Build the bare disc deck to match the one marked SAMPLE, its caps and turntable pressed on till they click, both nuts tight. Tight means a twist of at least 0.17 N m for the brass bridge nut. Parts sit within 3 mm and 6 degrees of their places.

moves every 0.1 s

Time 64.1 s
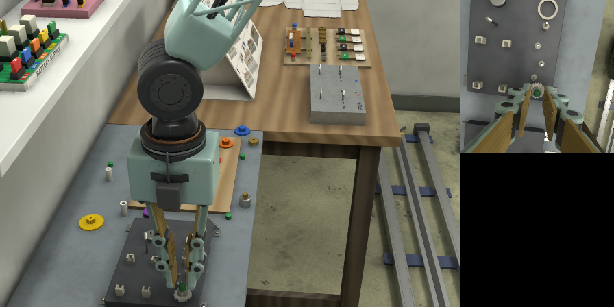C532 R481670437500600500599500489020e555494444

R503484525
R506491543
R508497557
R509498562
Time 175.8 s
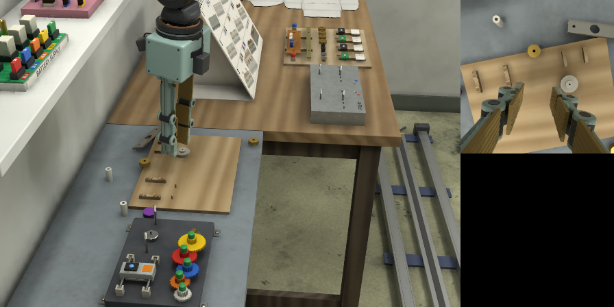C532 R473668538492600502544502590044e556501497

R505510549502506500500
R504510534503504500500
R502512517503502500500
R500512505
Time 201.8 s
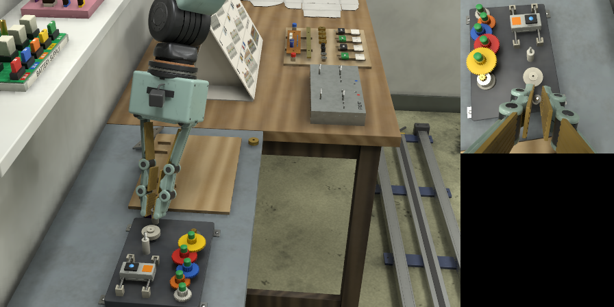C532 R466674485484590460407500536012e548506492

R500505500
hold
R500500500
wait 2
R500500500500500500510
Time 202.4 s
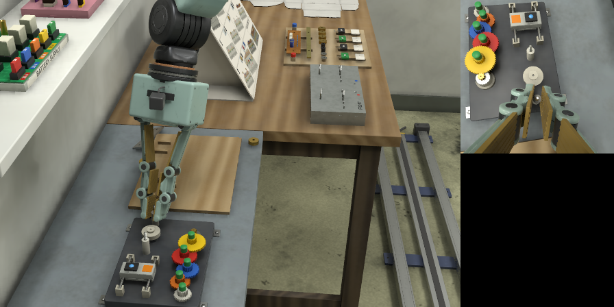C532 R466675485484590460407500536012e548506492

R500500500500500500509
hold
hold
R500496500
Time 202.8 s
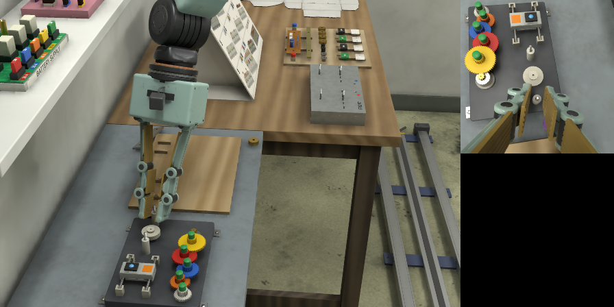C532 R466675485484590460407500536021e548506492

R500489500
R500482502500501500500
R500479505500503499500
R499481514501507497500
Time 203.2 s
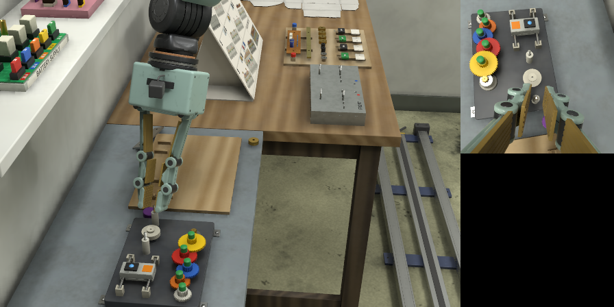C532 R466668486484591461408500538021e552502491

R496487527503514495500
R494492540503521494540
R494491550504527494540
R494490556505530494540
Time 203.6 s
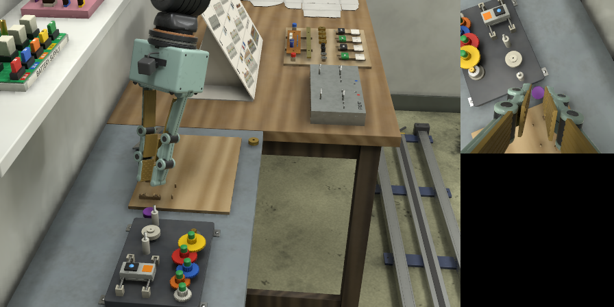C532 R464664502481593469423505564024e556500494

R493490557506531494540
R493494557506531495540
R493497556505531497540
R493503556505531499540
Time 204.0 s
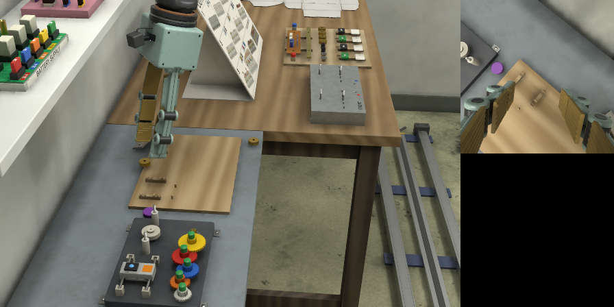C532 R461661526478596484460506591080e558500500

R493509556505532500532
R493514557505532501500
R493517558505532502500
R493517556505531503500
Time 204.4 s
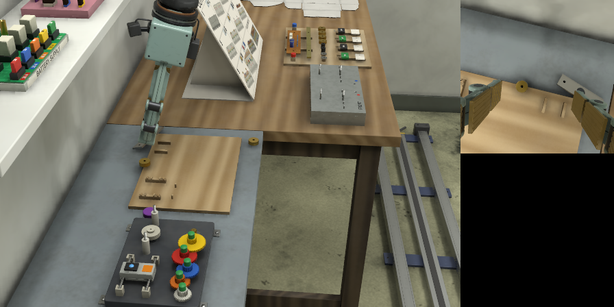C532 R458666550474596499506503600112e556505507

R494515551505529504500
R494514541505523504500
R495512528504516504500
R494513515503509503500
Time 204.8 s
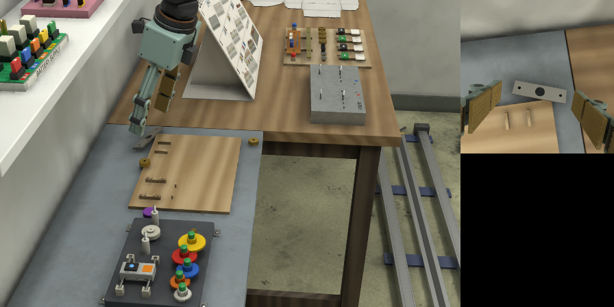C532 R456671568471595511539502592112e553510513

R492514506
R492514501
R495510500502500500500
hold
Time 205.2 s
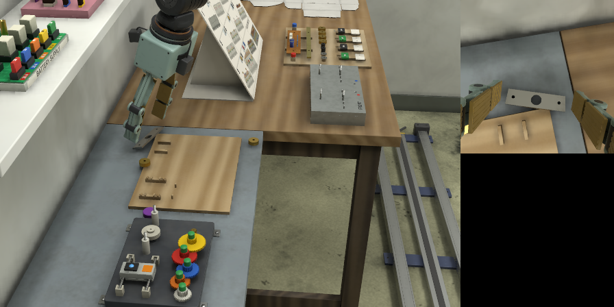C532 R453677570471595513542500591112e550514514

R499501500
hold
hold
hold
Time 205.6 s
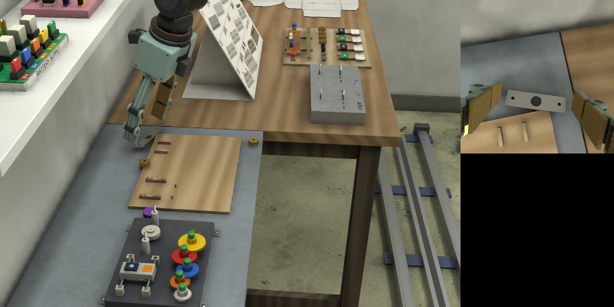C532 R453677570470594514542500591112e549514514

R500504500
R500509500
R500512500
R501511500
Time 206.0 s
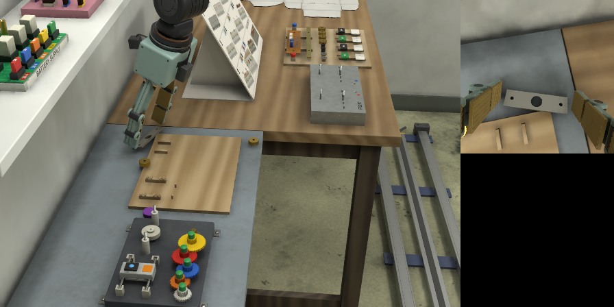C532 R452681570470595514542500591112e548516515

R501507500
hold
hold
R500500500500500500484
hold
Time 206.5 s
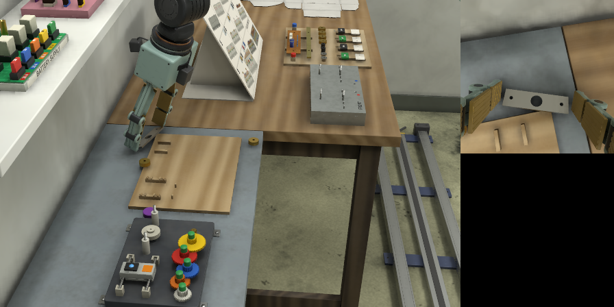C532 R453682570470594514542500591112e548517515

hold
hold
hold
hold
R500494500500500500490
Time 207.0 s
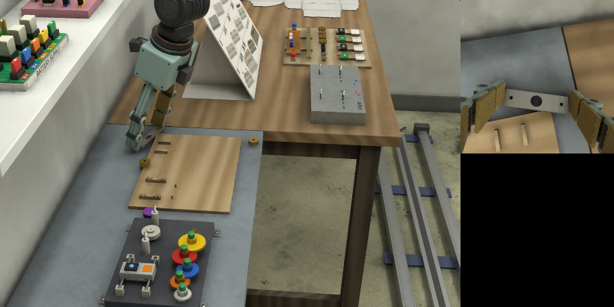C532 R453682570470594514542500591101e548517515

R500487500
R502480499500499500500
R503477497499498500500
R508478493499495501500
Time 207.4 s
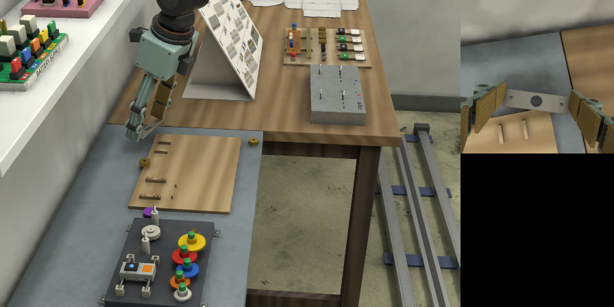C532 R453675569470594514540500591101e551512513

R514484489499491501500
R519492485499489503500
R522496483498487503500
R522499483498487503500
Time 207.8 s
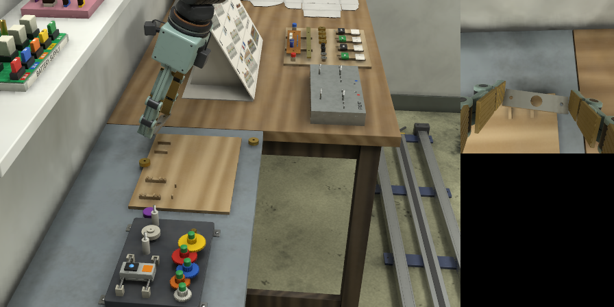C532 R461670563464593509526501597101e559505512

R521500484498487502500
R520501484499487503500
R520501483499488503500
R521501484499488503500
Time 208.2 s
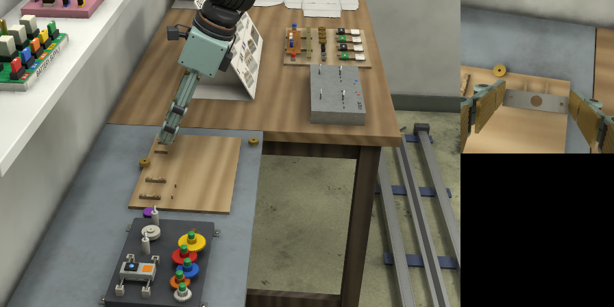C532 R470670556459591502508502600101e565501512

R521500484499488504500
R521500484499487504500
R521501483499487504500
R520503484499488504500
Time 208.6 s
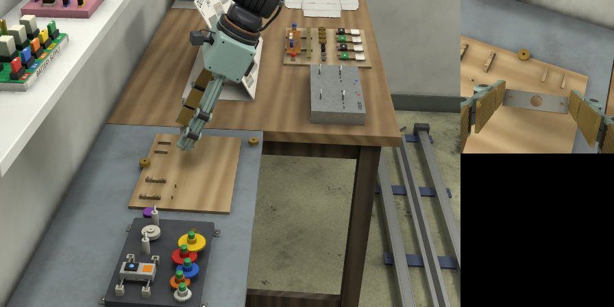C532 R479670549454588494489501599101e571498514

R518505485500490504500
R514509489500492503500
R509512493500494502500
R504513497
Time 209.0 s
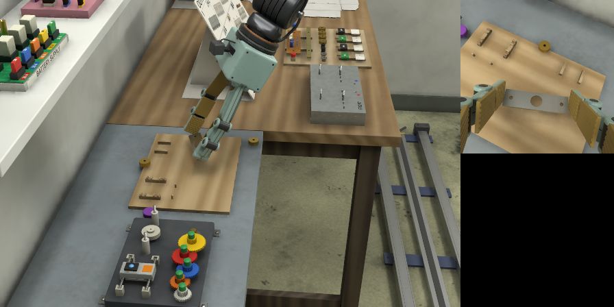C532 R485673544450586489477499597101e572498517

R502514499
R501511500
R500507500
hold
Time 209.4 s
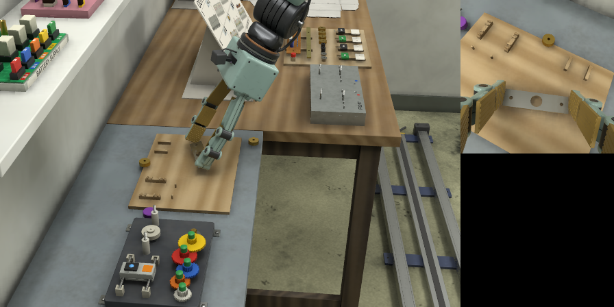C532 R485678544450586488477500597101e570501519

R500501500
hold
hold
R500501500
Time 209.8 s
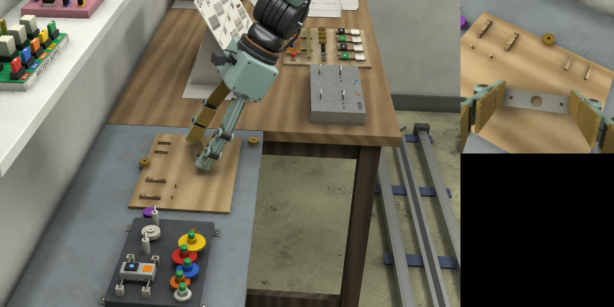C532 R485678544450586488477500597101e570501519

R500503500
R500505500
R500504500
R500503500
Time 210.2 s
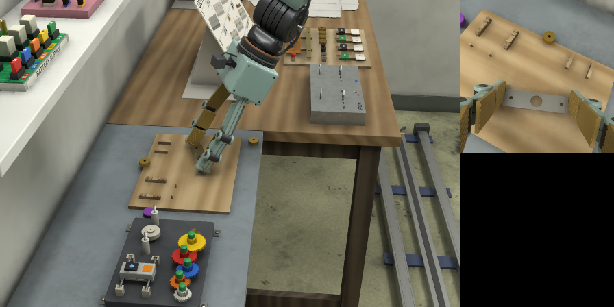C532 R485680544450586488477500597101e569502520

hold
hold
hold
R500500500500500500510
hold
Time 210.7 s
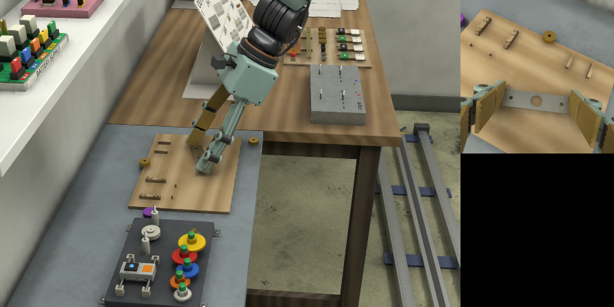C532 R485680544450586488477500597101e568502520

hold
hold
R500497500
R500491500
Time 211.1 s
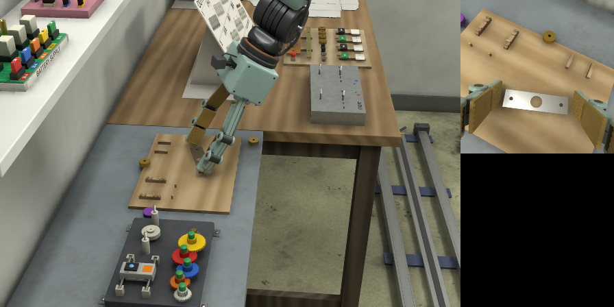C532 R485680544450586488477500597111e569502520

R500484500
R500478500501498499500
R500478500503494498500
R500488500507488497500
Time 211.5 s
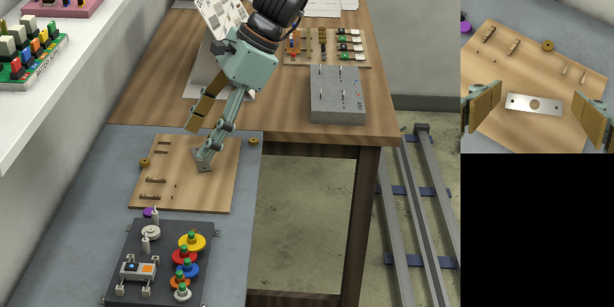C532 R485673544451586489475498597111e573497515

R499497500510483495460
R499500500513478494460
R500500500514474493460
R500501500513473493460
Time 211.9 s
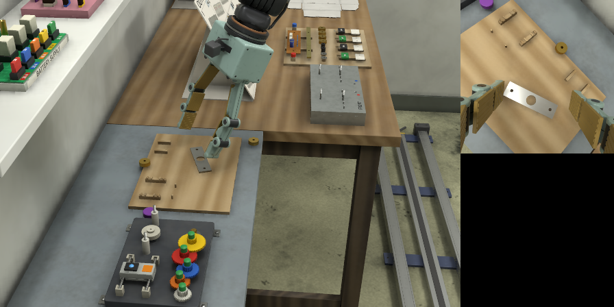C532 R485671544462592490443485581098e572496512

R500501499513473492460
R500500500512472492460
R499500499511471491468
R500501500510470490500
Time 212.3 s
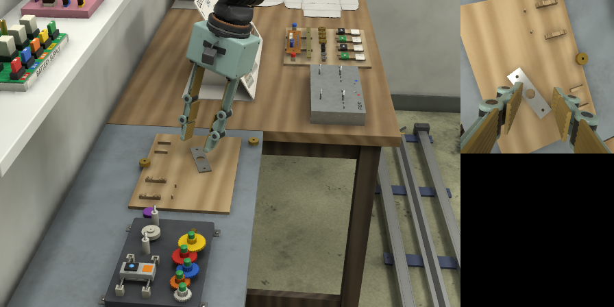C532 R485671544476597493413482547041e567497508

R500501500510469490500
R500501501508469490500
R500501500506470490500
R500502499505473491500
